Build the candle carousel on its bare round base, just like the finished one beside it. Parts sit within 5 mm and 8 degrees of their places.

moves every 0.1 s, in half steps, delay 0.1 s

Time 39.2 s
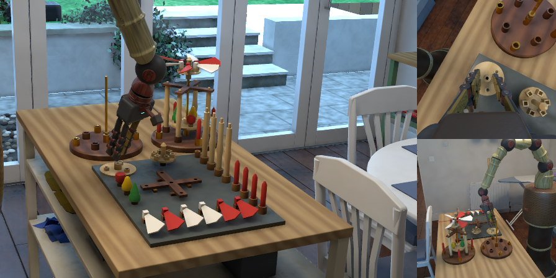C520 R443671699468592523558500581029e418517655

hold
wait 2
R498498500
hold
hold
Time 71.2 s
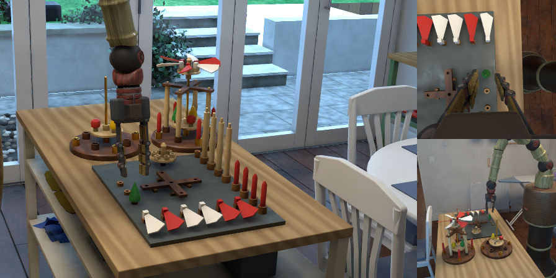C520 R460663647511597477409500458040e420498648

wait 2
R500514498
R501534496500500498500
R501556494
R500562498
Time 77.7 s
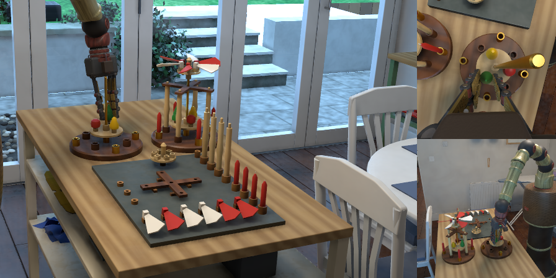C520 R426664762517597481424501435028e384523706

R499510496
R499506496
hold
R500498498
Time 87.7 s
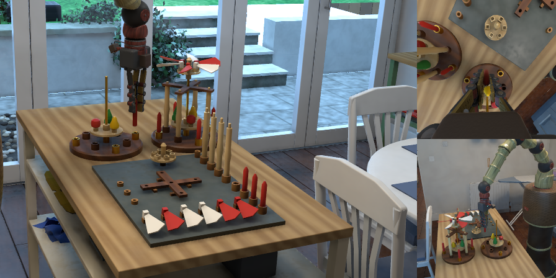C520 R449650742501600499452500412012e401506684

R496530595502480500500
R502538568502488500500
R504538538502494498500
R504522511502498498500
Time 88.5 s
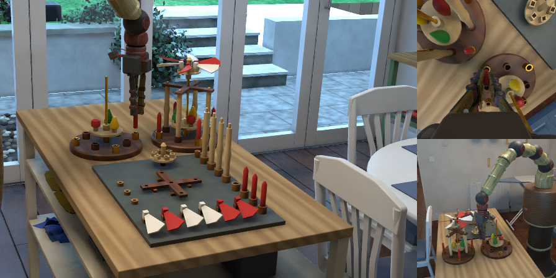C520 R448660763501600500466500406012e401523696

R499504496
R499510494
R500512492
R501512494
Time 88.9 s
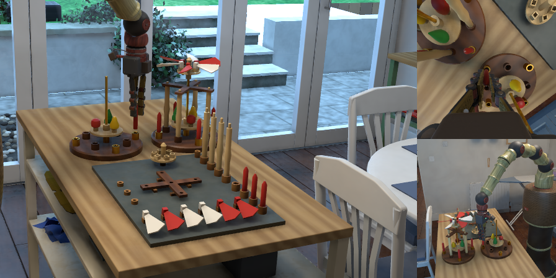C520 R448661763500600500466500406012e401524696

R501508496
R498510498
R498514498
R498520498
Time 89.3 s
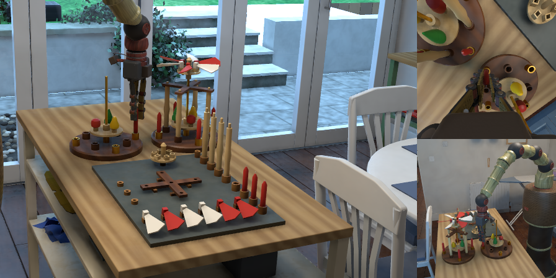C520 R448664763501600500466500406012e402526696

R498524498
R498526498
R499522496
hold
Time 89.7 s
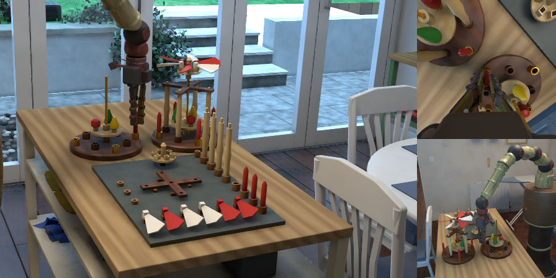C520 R448669763500600500466500406012e402530697

R499506496
R499502496
R498500498
hold
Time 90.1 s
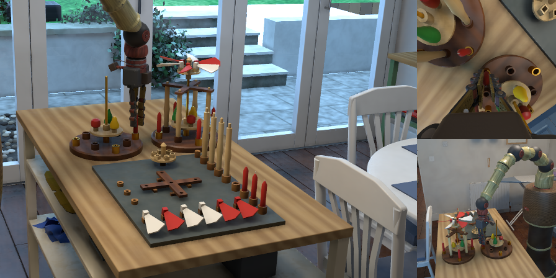C520 R448669763501600500466500406012e402530697

hold
R499502496502500500515
hold
hold
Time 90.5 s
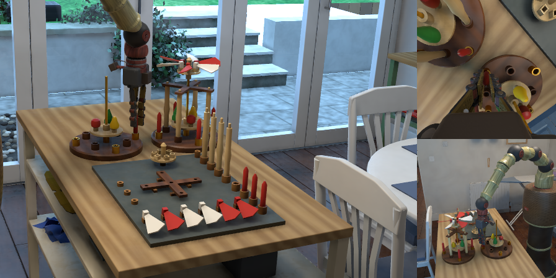C520 R448669763500600500466500406012e402530697

hold
hold
R498492498500500498500
R498466498
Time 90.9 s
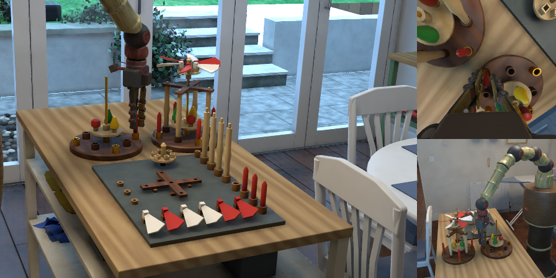C520 R448671763500600500466500406024e403531697

R499442496
R501422496
R500420492
R498426471500502502500
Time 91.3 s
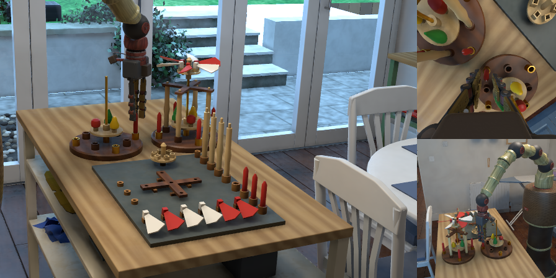C520 R448661763501600500466501406027e401524695

R500434441500506502500
R512446404500510502500
R527454379500512500500
R544464366498514500500
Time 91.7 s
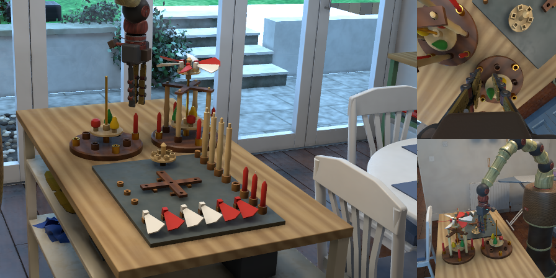C520 R449648753501600501463501407027e400510687

R554472368498516502500
R564480372498518502500
R571486376498518502500
R577488377498516500500
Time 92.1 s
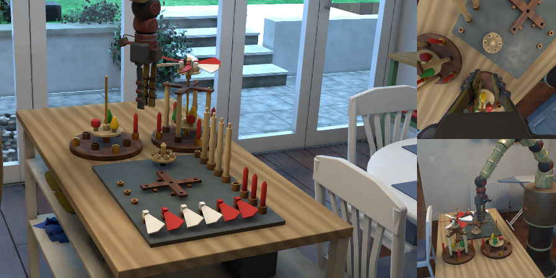C520 R460643727500600501453501412027e406500673

R582490380500516500500
R586494383500516500500
R591498386498518500500
R596500391498518500500
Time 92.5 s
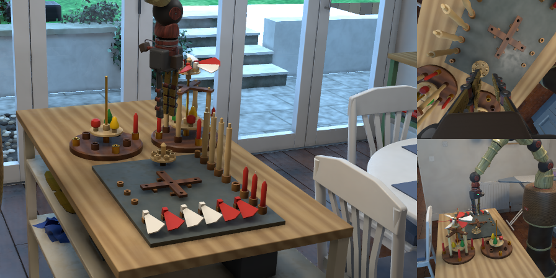C520 R476641703500600501443501418027e414498660

R601504397498516500500
R606506402498516498500
R608512406498516498500
R612518415498516498500
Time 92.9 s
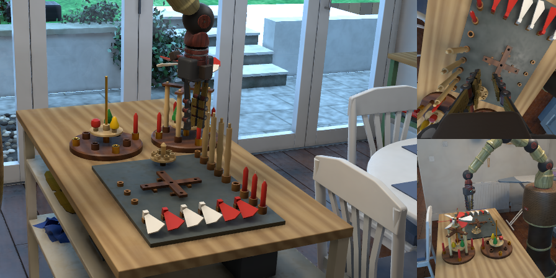C520 R497643682499600500434500425027e425504648

R614524424498516498500
R608532441498514500500
R599536457500512498500
R570540480500508498500
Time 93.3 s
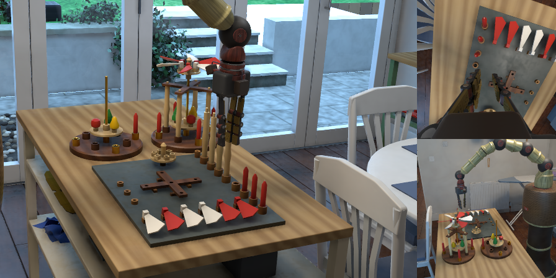C520 R521648667499600500426499433027e438519640

R538538494
R514524503
hold
hold
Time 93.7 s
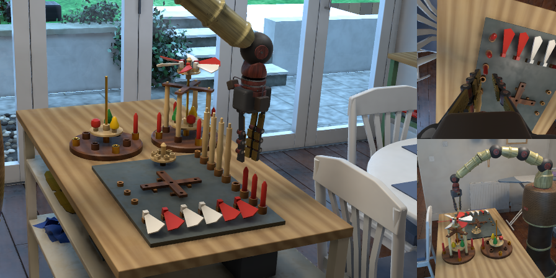C520 R531656664499600500423499436027e444532639

hold
hold
R498514502498500498500
R498532502
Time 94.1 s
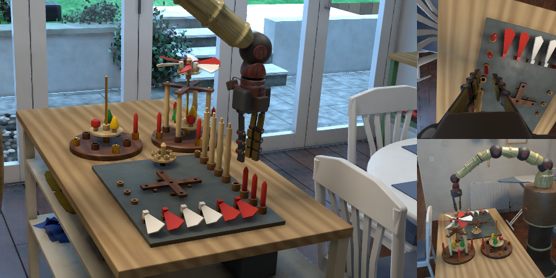C520 R531655664500600500423500436027e444532639

R496552501
R498556500
R496552499
R496538499500500498480
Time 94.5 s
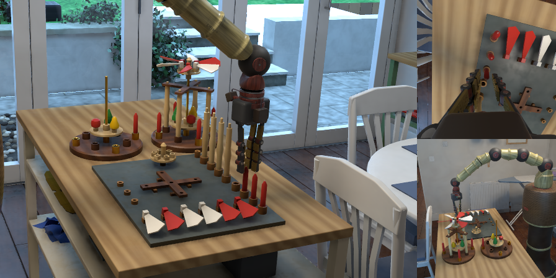C520 R532665664500600499423500436027e446539640

R496520501
R496506501
hold
hold
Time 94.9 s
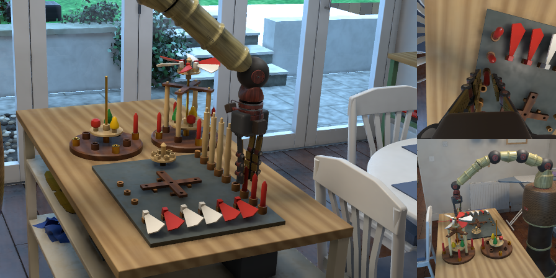C520 R532671664501600500423500436023e446543640

hold
hold
hold
R496492499
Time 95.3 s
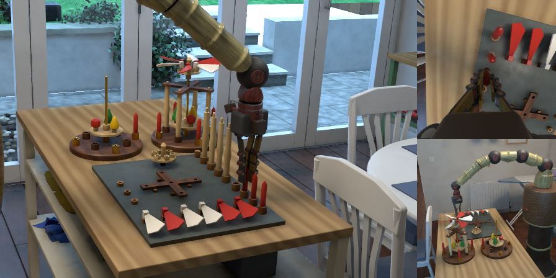C520 R532671664501600500423500436012e446543640

R496476499
R496454499
R487436501
R473432504500498500500
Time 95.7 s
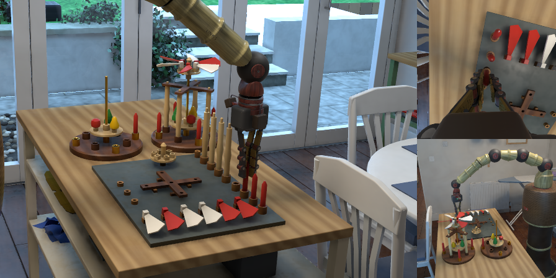C520 R532666664501600500423501436012e446540640

R447428518500492500500
R427424536500484500500
R410428559500480502500
R404436576500478502500
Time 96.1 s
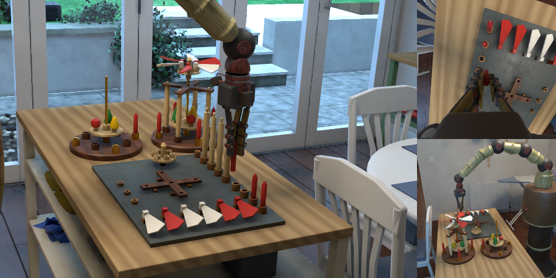C520 R521652669502600500428502430012e439522641

R404448588499476504500
R407452593500476502500
R408460597500476502500
R410462600500474502500
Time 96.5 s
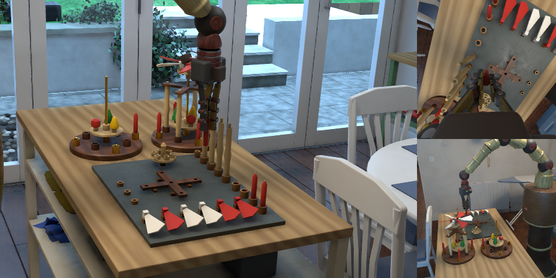C520 R502642686502600500441501420012e427507649

R411468602500474502500
R415470605502474502500
R416474607502474502500
R416478607502474502500
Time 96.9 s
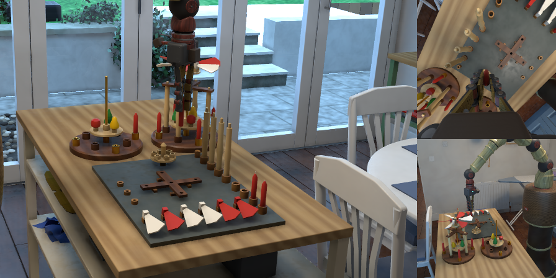C520 R484636706501600500456500410012e416500659

R416482607502474502500
R417484605502474500500
R417488605500474500500
R415490605502476500500
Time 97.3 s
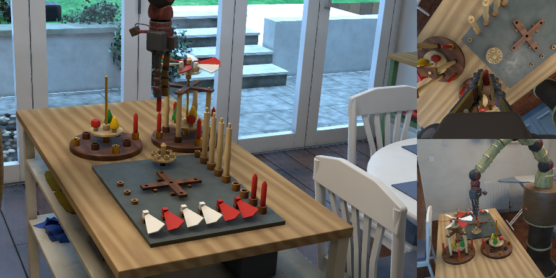C520 R466633728501600500473500404012e407498670

R415496603502476502500
R414500600502474502500
R412506600502474502500
R410510598502474500500
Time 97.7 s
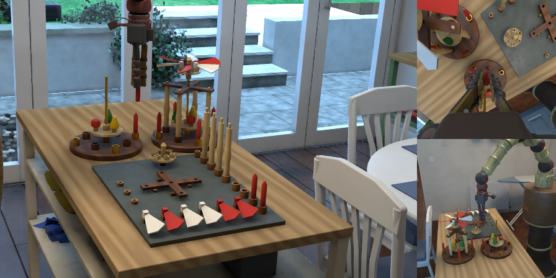C520 R449633750500600499491499400012e398500681

R407520591502474500500
R405528584502476500500
R403546574502478500500
R408562558502480500500
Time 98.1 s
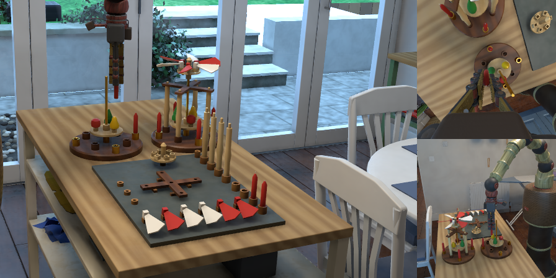C520 R429638768501600499508499400012e389506692

R428578534502484500500
R450584512502490500500
R478574497
R493554494
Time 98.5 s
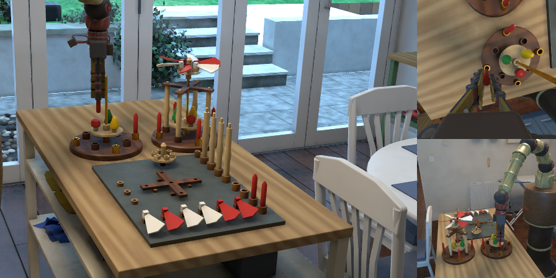C520 R415654775501600499518499402012e383515701

R501526494
hold
hold
hold
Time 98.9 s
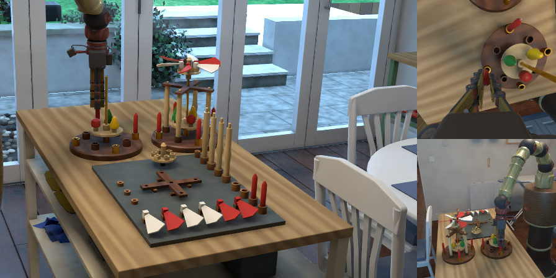C520 R415660775500600500518500402012e383520702

R498498498
R501502496
R500510492
R500514492
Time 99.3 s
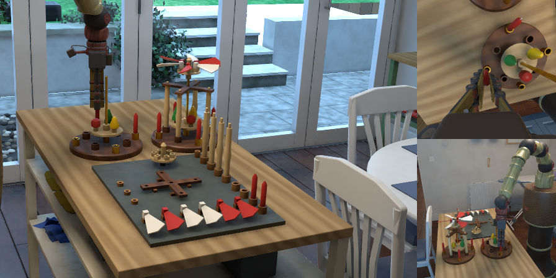C520 R415661775501600500518500402012e383520703

R499514494
R501510496
R499510496
R498512498
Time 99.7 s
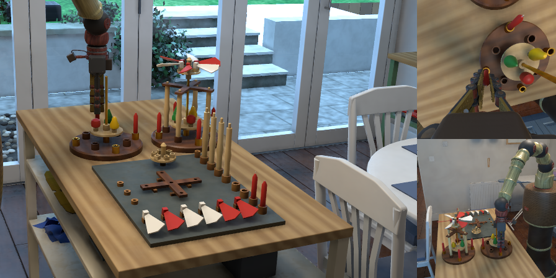C520 R415664774500600500518500402012e384522703

R498518498
R499526496
R499532496
R499528496
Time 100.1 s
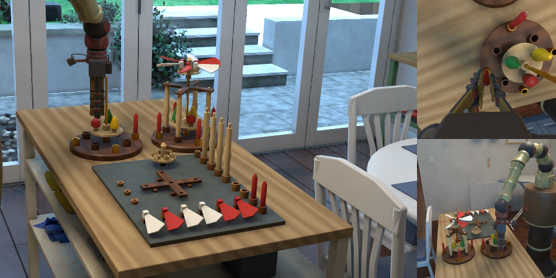C520 R415668774501600500518500402012e384525704

hold
R499506496
R499504496
R499502496
hold
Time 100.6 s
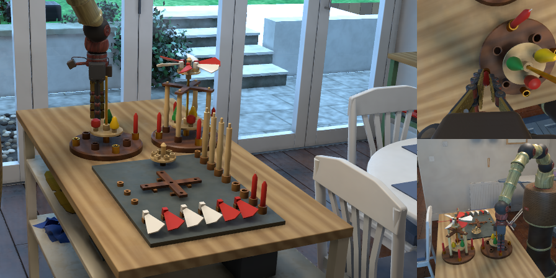C520 R416669774501600500518500402012e384527705

hold
R499502496502500500515
Re508510512
R499504496
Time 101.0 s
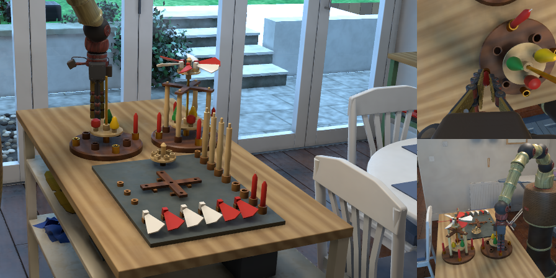C520 R416669774500600500518500402012e384527704

hold
R498496498500500500500
R498486498
R499468496
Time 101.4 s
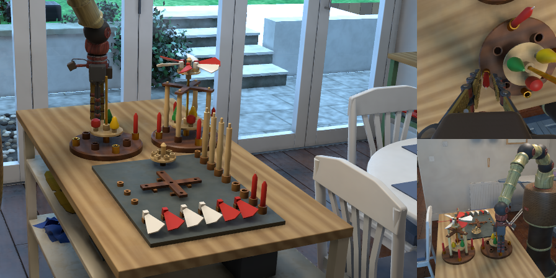C520 R416671774500600500518500402027e385527705

R499446496
R500428498
R503424496
R517422495500502500500
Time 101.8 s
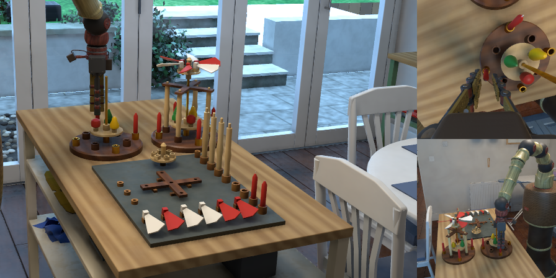C520 R415662774500600501518501402027e384520703

R537422487500504500500
R567424471500508502500
R590430451500512502500
R602440433500516500500
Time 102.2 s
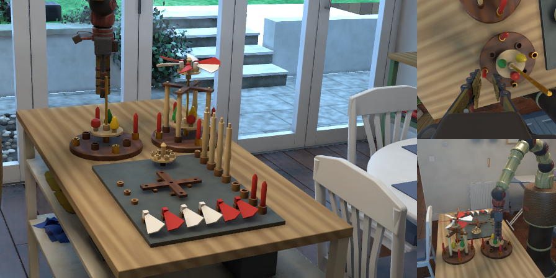C520 R423647772500600501515501401027e386511697

R602448423498518500500
R600458415498518500500
R598464410498518500500
R595470406500518500500
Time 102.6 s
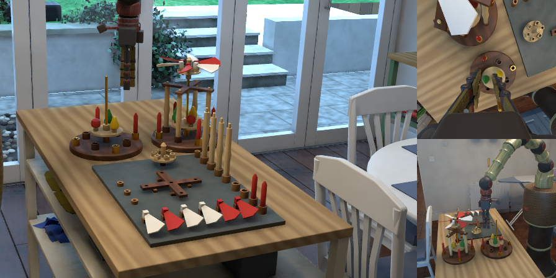C520 R444637758500600501503501400027e395505687

R594472403500518500500
R592476401498518498500
R591480398498518498500
R589484398498518500500
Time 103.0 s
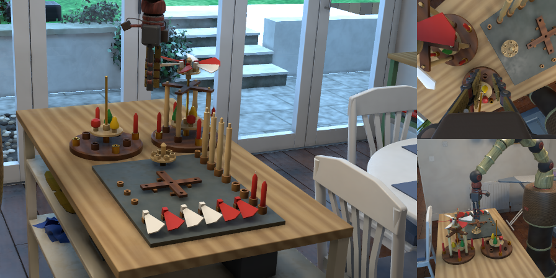C520 R464632739500600501491501400027e404501676

R589486396498518500500
R588490394498518500500
R586492393500518498500
R584496391500518498500
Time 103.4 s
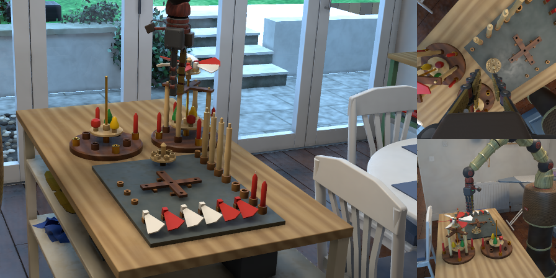C520 R483629719500600500478500402027e413500665

R584498391498518500500
R584502391498518500500
R584506393498518500500
R582510392500518498500
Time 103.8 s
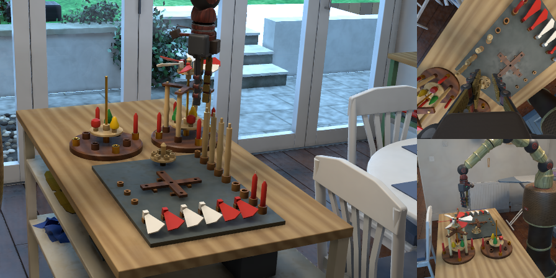C520 R500629697499600500466500406027e423503654

R580514392500518498500
R580522392498516498500
R577530394498516500500
R574542399498516500500
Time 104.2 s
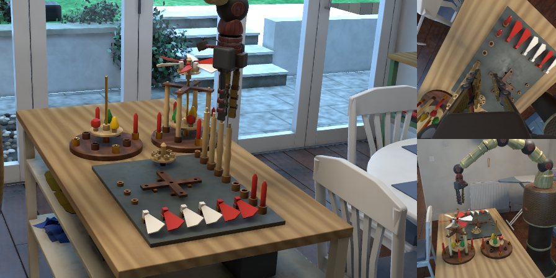C520 R518633676500600501454500411027e432510644

R571552405498516498500
R557566422498514498500
R542572444500510498500
R522566472500506498500
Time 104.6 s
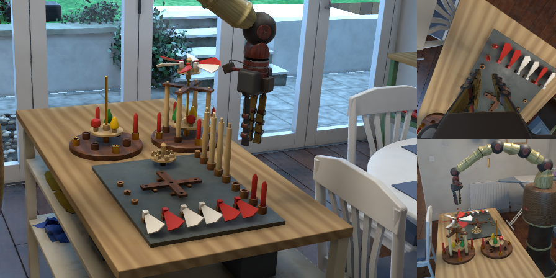C520 R533644657499600500445499417027e443525634

R506552489
R498528500
hold
hold
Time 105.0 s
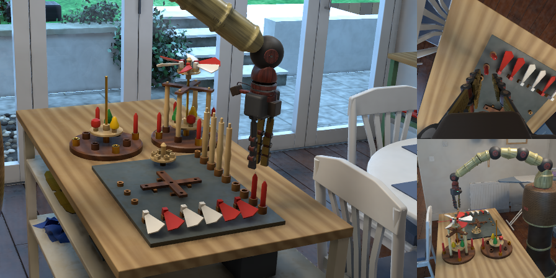C520 R537656652499600500443500418027e446535632

hold
hold
R496514501498500498500
R495532503
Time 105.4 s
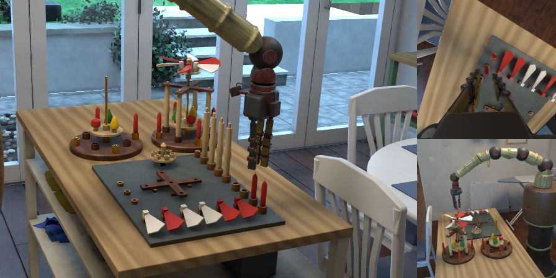C520 R537655652500600500443500418027e446535632

R493550503
R498554502
R496550499
R496540499500500498481
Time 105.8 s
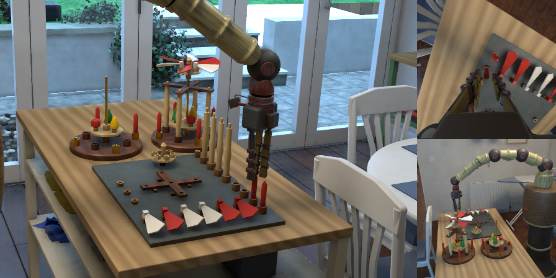C520 R537665653500600500443500418027e447542633

R498520500
hold
R496496501
hold
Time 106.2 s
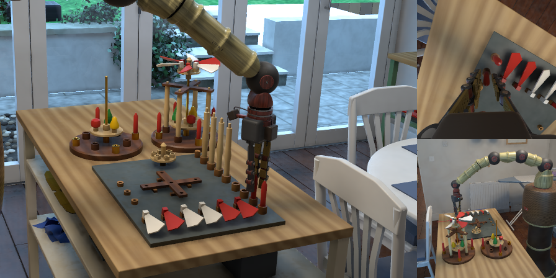C520 R537671653501600500443500418024e448546633

hold
hold
hold
R498492500
